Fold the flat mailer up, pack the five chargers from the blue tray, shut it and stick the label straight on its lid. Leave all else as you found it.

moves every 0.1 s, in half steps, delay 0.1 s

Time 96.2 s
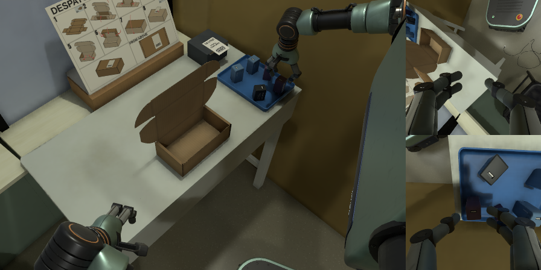C553 R578710474511599513423500564047t500468646i512531647m488531647e626613422 L465674317512587548479549415040t500529645i512472646m488472646e527649260

R505534504
R500532500
R499524498
R500512496
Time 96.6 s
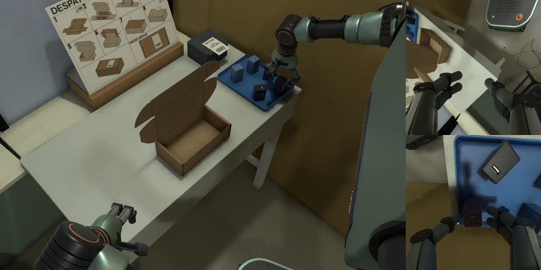C553 R579718475511599513423500563047t500468646i512531647m488531647e622621418 L465674317512587548479549415040t500529645i512472646m488472646e527649260

hold
hold
Rt500505500i500495500m500496500
Rt500512500i500488500m500488500
Rt500512500i500488500m500488500
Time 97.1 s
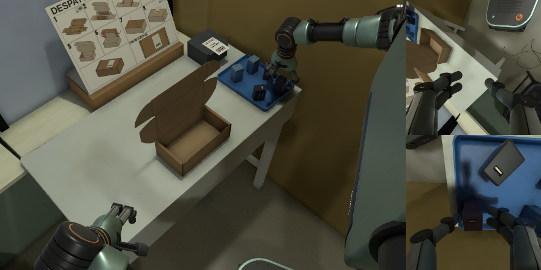C553 R579718475511599513422500563043t500470646i512530647m488530647e622622418 L465674317512587548479549415040t500529645i512472646m488472646e527649260

Rt500505499i500496499m500496499
Rt500509497i500494498m500494498
Rt500514494i500490496m500490496
Rt500515494i500489496m500489496
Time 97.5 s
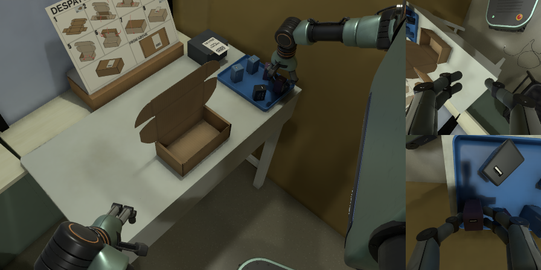C553 R579718475511599513422500563029t500477645i512523646m488523646e622622418 L465674317512587548479549415040t500529645i512472646m488472646e527649260

Rt500515494i500487496m500487496
Rt500514495
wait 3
R502490499
R502452499
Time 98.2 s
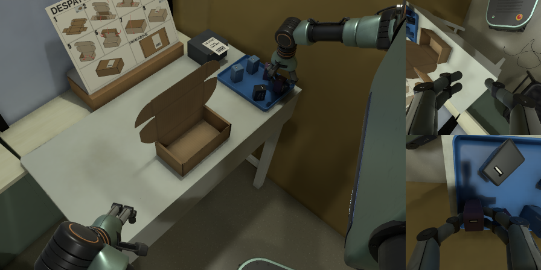C553 R579718475511599513422500563026t500479645i512522646m488522646e622621418 L465674317512587548479549415040t500529645i512472646m488472646e527649260

R502412499502498499500
R494400492502486499500
R485406485500474500500
R462432466498466501500
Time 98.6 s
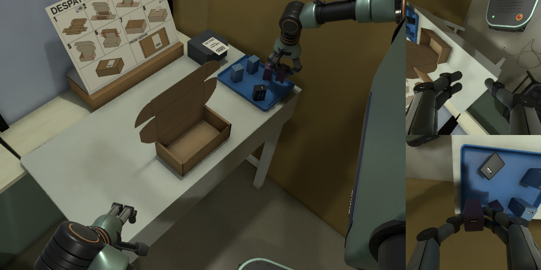C553 R578700474510598515417500556026t500479645i512522646m488522646e628600428 L465674317512587548479549416040t500529645i512472646m488472646e527649260

R436460448498464501500
R419482436498464501500
R417490437500462500500
R417496437500462500500
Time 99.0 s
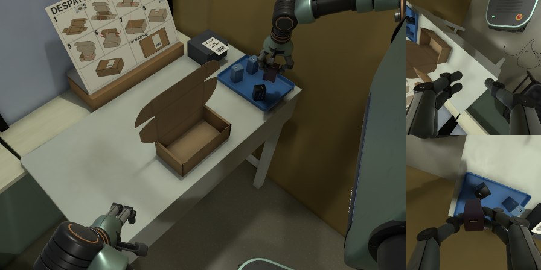C553 R562695463506598516405500532026t500479645i512522646m488522646e627605426 L465674317512587548479549415040t500529645i512472646m488472646e527649260

R416498436500462500500
R415498434500462500500
R416496436500464500500
R415496434500462500500
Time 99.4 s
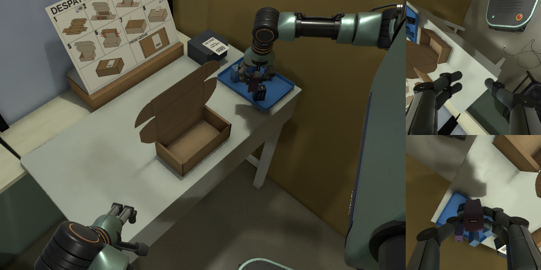C553 R547695452502599517400500509026t500479645i512522646m488522646e622621418 L465674317512587548479549415040t500529645i512472646m488472646e527649260

R416496436501462502500
R416498436501462502500
R416498436500464500500
R416498436500464500500
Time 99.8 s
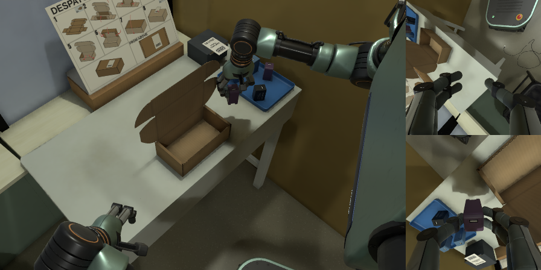C553 R527695437496599517402500479026t500479645i512522646m488522646e604641400 L465674317512587548479549415040t500529645i512472646m488472646e527649260

R419496436503464501500
R416496436501462502500
R418496435500462500500
R419498436500462500500
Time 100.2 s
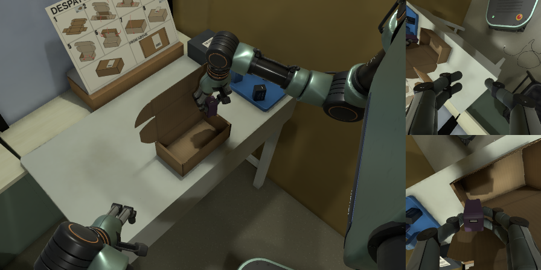C553 R510695424492598515411500454026t500479645i512522646m488522646e588648386 L465674317512587548479549415040t500529645i512472646m488472646e527649260

R416498436500462500500
R418504439501464502500
R425512443501466502500
R449514459500476500500
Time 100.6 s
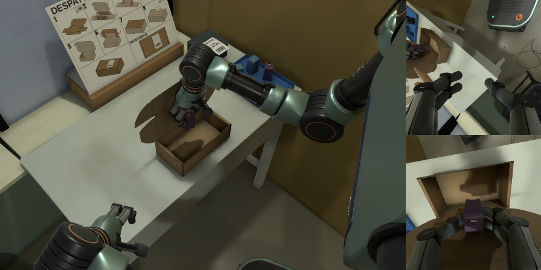C553 R494696412488598513425500434026t500479645i512522646m488522646e576649376 L465674317512587548479549415040t500529645i512472646m488472646e527649260

R479504482
R498498496
hold
hold
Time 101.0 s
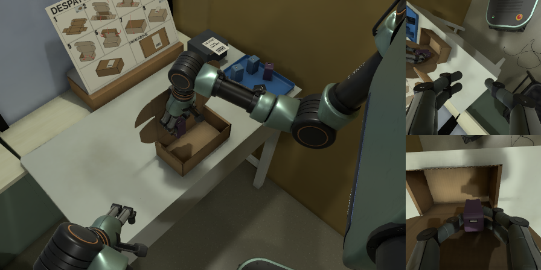C553 R489698409488598512430500429026t500479645i512522646m488522646e570648371 L465674317512587548479549416040t500529645i512472646m488472646e527649260

hold
R503498501
hold
R503498501
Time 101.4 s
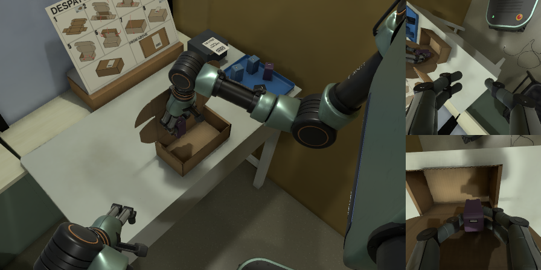C553 R490698409488598512430500429026t500479645i512522646m488522646e570648371 L465674317512587548479549416040t500529645i512472646m488472646e527649260

hold
hold
R502534499
R499570498
R501586497
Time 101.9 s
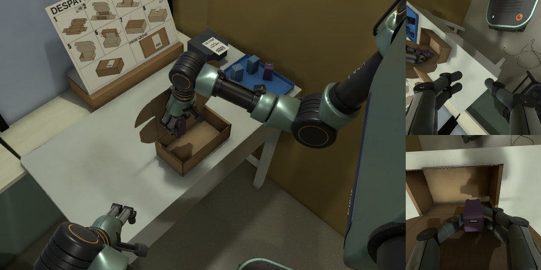C553 R490703409488599512430500429026t500479645i512522646m488522646e570648371 L465674317512587548479549416040t500529645i512472646m488472646e527649260

R501578497
R504556498
R502532499t500511497i500491498m500491498
R502512499t500504499i500497499m500497499
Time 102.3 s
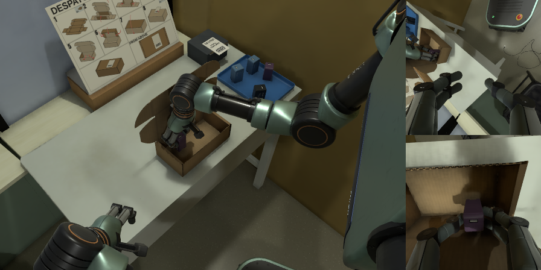C553 R489717409488599512430500429026t500479645i512522646m488522646e569648371 L465674317512587548479549416040t500529645i512472646m488472646e527649260

R502502499t500499500i500501500m500501500
Rt500498500i500502500m500502500
Rt500497500i500503500m500503500
Rt500496500i500504500m500504500
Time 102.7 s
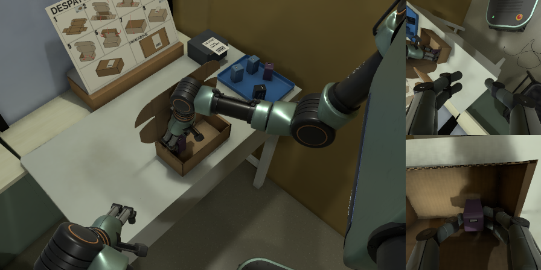C553 R489719409488598512430500429030t500477645i512523646m488523646e569648371 L465674317512587548479549416040t500529645i512472646m488472646e527649260

Rt500495500i500504500m500504500
hold
Ri500502500m500502500
hold
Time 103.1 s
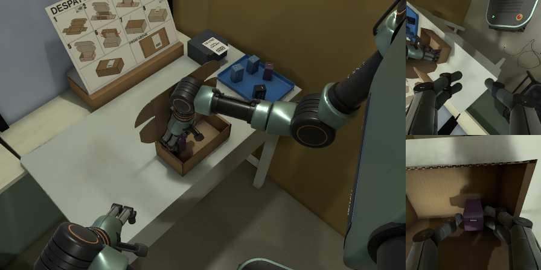C553 R489718409488598512430500429040t500471645i512528646m488528646e569648371 L465674317512587548479549416040t500529645i512472646m488472646e527649260

Rt500499500
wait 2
R502468499
R505440502t500495500i500505500m500505500
R518426513t500494500i500506500m500506500
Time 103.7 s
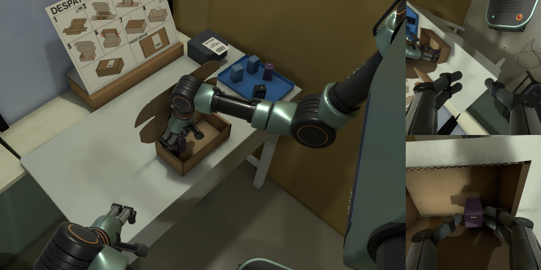C553 R490712409487598512430500429042t500470645i512529646m488529646e570648371 L465674317512587548479549416040t500529645i512472646m488472646e527649260

R540432529
R562456549500502500500
R580482562501502502500
R588496569503502501500
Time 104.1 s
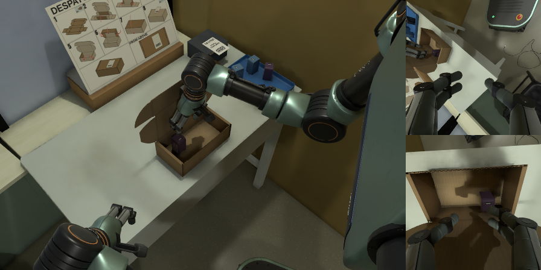C553 R499703416487598513429500430052t500465645i512534646m488534646e577649376 L465674317512587548479549416040t500529645i512472646m488472646e527649260

R587498567
R587498567500504500500
R585498566
R582498570501504502500
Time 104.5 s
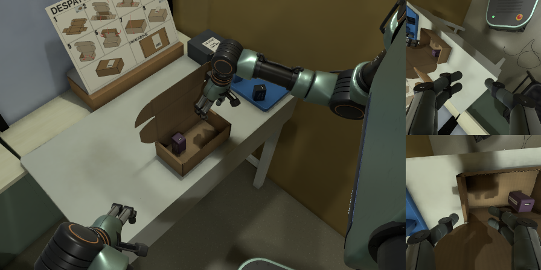C553 R519703432487598514428500431052t500465645i512534646m488534646e600645394 L465674317512587548479549416040t500529645i512472646m488472646e527649260

R579500573
R571498583501502502500
R561498590
R552498595503502501500
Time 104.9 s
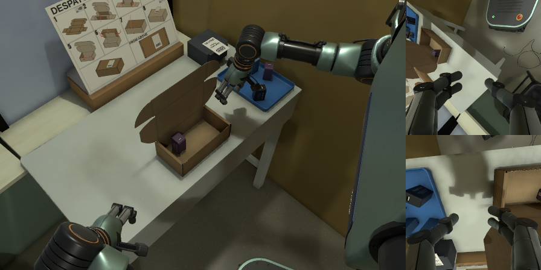C553 R533703450486598514427500432052t500465645i512534646m488534646e613633409 L465674317512587548479549416040t500529645i512472646m488472646e527649260

R549498596503504501500
R546496596
R546496596501502502500
R547496597503502501500
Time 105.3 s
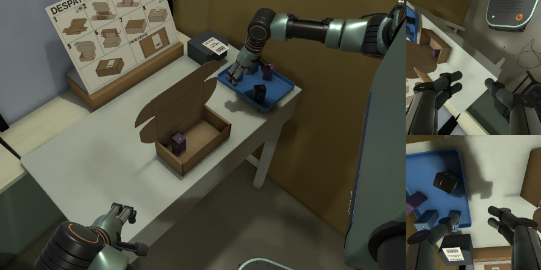C553 R543703470486598515425500434052t500465645i512534646m488534646e615624418 L465674317512587548479549416040t500529645i512472646m488472646e527649260

R549498598503502501500
R546498596503502501500
R546500596503504501500
R538512581
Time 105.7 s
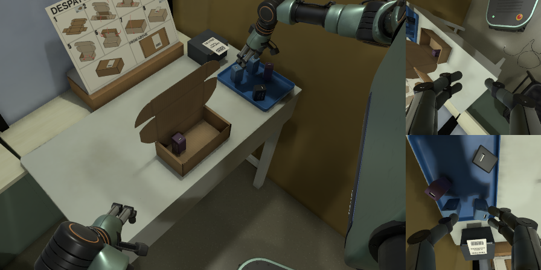C553 R552704491486598517424500435052t500465645i512534646m488534646e609621423 L465674317512587548479549415040t500529645i512472646m488472646e527649260

R533528566
R521526539
R509510513
hold
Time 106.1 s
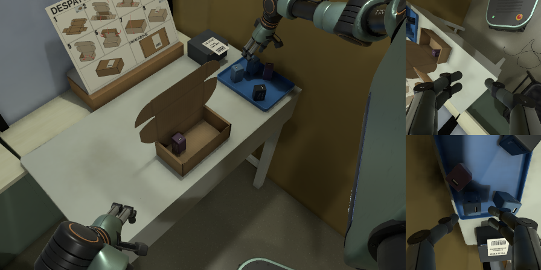C553 R557708501485598517424500435052t500465645i512534646m488534646e599621425 L465674317512587548479549415040t500529645i512472646m488472646e527649260

hold
hold
hold
R498498496
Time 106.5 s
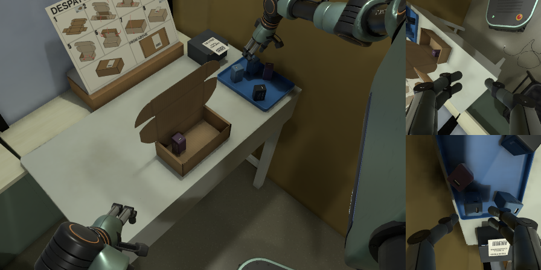C553 R557708501486597517424500435052t500465645i512534646m488534646e599621425 L465674317512587548479549415040t500529645i512472646m488472646e527649260

R497496495
hold
hold
hold
